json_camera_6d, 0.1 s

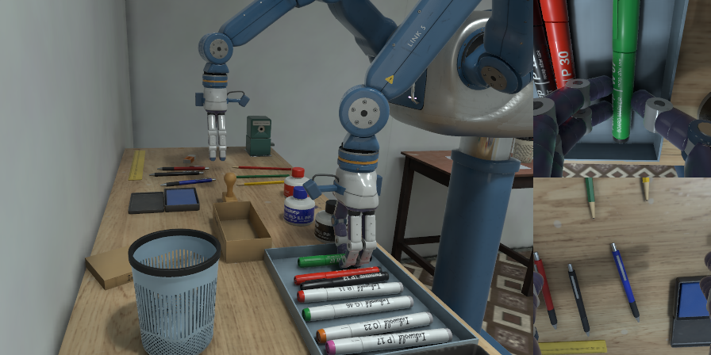R -130 -76 1015, -5 95 31, 22 31 -92, 126, tips 0 -75 146, 12 74 147, -12 74 147. L 131 125 662, -4 95 30, -22 -30 93, 12, tips 0 14 145, 12 -14 146, -12 -14 146. Camera 330, 4 -95 -30
{"right": {"position": [-0.130, -0.076, 1.015], "rotation": [0.974, -0.023, 0.224, 0.220, 0.312, -0.924], "gripper": 0.126, "thumb": [0.000, -0.075, 0.146], "index": [0.012, 0.074, 0.147], "middle": [-0.012, 0.074, 0.147]}, "left": {"position": [0.131, 0.125, 0.662], "rotation": [-0.974, 0.033, -0.223, -0.223, -0.302, 0.927], "gripper": 0.012, "thumb": [0.000, 0.014, 0.145], "index": [0.012, -0.014, 0.146], "middle": [-0.012, -0.014, 0.146]}}

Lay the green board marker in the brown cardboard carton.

{"right": {"position": [-0.130, -0.076, 1.015], "rotation": [0.975, -0.022, 0.223, 0.219, 0.313, -0.924], "gripper": 0.126, "thumb": [0.000, -0.075, 0.146], "index": [0.012, 0.074, 0.147], "middle": [-0.012, 0.074, 0.147]}, "left": {"position": [0.131, 0.119, 0.662], "rotation": [-0.976, 0.028, -0.214, -0.212, -0.303, 0.929], "gripper": 0.000, "thumb": [0.000, 0.000, 0.138], "index": [0.012, -0.004, 0.142], "middle": [-0.012, -0.003, 0.142]}}
